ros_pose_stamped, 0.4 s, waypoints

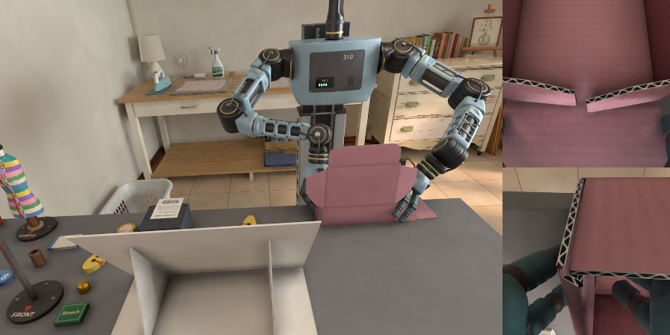R 482 -132 784, 35 -9 -93, 1 100 -9, 5, tips 19 -9 130, 19 12 129, -19 29 129, -19 -14 130. L 480 89 781, 1 -69 -72, -100 -2 -1, 112, tips 18 72 128, 19 -80 124, -19 -74 126, -19 69 128. Base. Camera 1236 -294 1332, -88 -3 -47, 0 100 -6
right_pose: {position: {x: 0.4820, y: -0.1318, z: 0.7839}, orientation: {x: -0.002, y: 0.983, z: -0.045, w: 0.180}}
right_gripper: {position: 0.0047}
right_thumb: {thumb_x: 0.0186, thumb_y: -0.0088, thumb_z: 0.1300}
right_index: {index_x: 0.0186, index_y: 0.0121, index_z: 0.1286}
right_middle: {middle_x: -0.0186, middle_y: 0.0287, middle_z: 0.1286}
right_ring: {ring_x: -0.0186, ring_y: -0.0138, ring_z: 0.1299}
left_pose: {position: {x: 0.4804, y: 0.0887, z: 0.7814}, orientation: {x: 0.660, y: -0.652, z: 0.268, w: 0.261}}
left_gripper: {position: 0.1117}
left_thumb: {thumb_x: 0.0185, thumb_y: 0.0725, thumb_z: 0.1280}
left_index: {index_x: 0.0186, index_y: -0.0801, index_z: 0.1237}
left_middle: {middle_x: -0.0186, middle_y: -0.0735, middle_z: 0.1258}
left_ring: {ring_x: -0.0186, ring_y: 0.0692, ring_z: 0.1275}
base: {forward: 0.0000, left: 0.0000, turn_left: 0.000}

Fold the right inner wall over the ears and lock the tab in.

right_pose: {position: {x: 0.4814, y: -0.1305, z: 0.7834}, orientation: {x: -0.002, y: 0.974, z: -0.030, w: 0.223}}
right_gripper: {position: 0.0000}
right_thumb: {thumb_x: 0.0187, thumb_y: -0.0010, thumb_z: 0.1266}
right_index: {index_x: 0.0186, index_y: 0.0094, index_z: 0.1281}
right_middle: {middle_x: -0.0186, middle_y: 0.0289, middle_z: 0.1286}
right_ring: {ring_x: -0.0186, ring_y: -0.0139, ring_z: 0.1298}
left_pose: {position: {x: 0.4804, y: 0.0879, z: 0.7785}, orientation: {x: 0.660, y: -0.652, z: 0.265, w: 0.262}}
left_gripper: {position: 0.1116}
left_thumb: {thumb_x: 0.0185, thumb_y: 0.0694, thumb_z: 0.1294}
left_index: {index_x: 0.0186, index_y: -0.0713, index_z: 0.1286}
left_middle: {middle_x: -0.0196, middle_y: -0.0690, middle_z: 0.1282}
left_ring: {ring_x: -0.0186, ring_y: 0.0640, ring_z: 0.1296}
base: {forward: -0.0001, left: 0.0000, turn_left: 0.000}
